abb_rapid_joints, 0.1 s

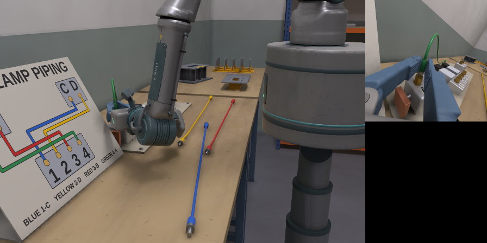R joints -51 83 85 -90 91 -12, 556 254 115, 78 -63 1, -63 -78 1, 12. Torso joints 417. Base. Camera 21 1154 374, 33 -90 -28, -94 -35 0
MoveAbsJ [-50.9,83.2,84.7,-90.3,90.5,-12.3], vmax, fine, tool0;
g_MoveTo 12.3;
Set_torso [417.2];
Set_base [0.0,0.0,0.0];

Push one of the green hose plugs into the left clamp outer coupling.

MoveAbsJ [-51.0,83.5,84.5,-90.2,90.2,-12.4], vmax, fine, tool0;
g_MoveTo 0.0;
Set_base [0.1,-0.2,0.0];
